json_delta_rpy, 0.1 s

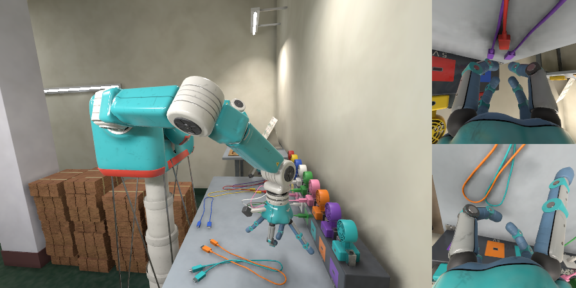R 494 -243 61, -1 1 -100, 39 92 0, 13, tips 0 -13 111, 90 0 114, 0 13 111, -92 0 112. L 480 395 51, 49 51 -71, -86 12 -50, 25, tips 0 19 123, 20 0 123, 0 -20 123, -20 0 123. Base. Camera 466 -827 465, -22 96 -19, 97 22 -5

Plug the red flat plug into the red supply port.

{"left": {"position": {"x": 1.6, "y": 1.6, "z": -8.3}, "grip": 0.00, "thumb": {"thumb_x": 0.0, "thumb_y": -11.5, "thumb_z": -6.0}, "index": {"index_x": -16.5, "index_y": 0.0, "index_z": -9.0}, "middle": {"middle_x": 0.0, "middle_y": 16.3, "middle_z": -9.0}, "ring": {"ring_x": 16.4, "ring_y": 0.0, "ring_z": -9.0}}}
